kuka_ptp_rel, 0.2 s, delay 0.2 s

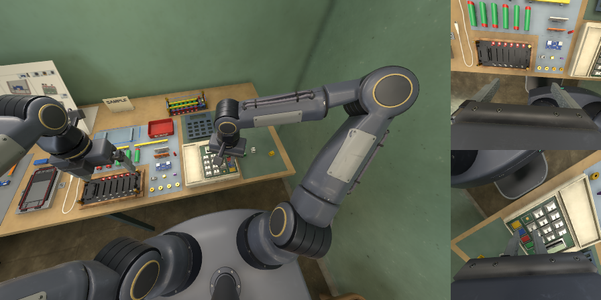R joints 24 38 72 120 -51 75 -81, 329 -81 76, 0 0 -100, 41 91 0, 27. L joints -28 -11 -19 115 -24 80 15, 301 265 178, 0 0 -100, 0 -100 0, 110. Torso joints 408. Base. Head -12 57. Camera 40 -14 606, 53 -11 -84, -20 -98 0

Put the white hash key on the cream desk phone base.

R: PTP_REL {A1 4.65, A2 -2.77, A3 -4.18, A4 -1.64, A5 0.87, A6 -2.62, A7 12.19}
R: GRIP(26.4)
L: PTP_REL {A1 -0.02, A2 -0.02, A3 0.03, A4 -0.06, A5 0.01, A6 0.10, A7 0.01}
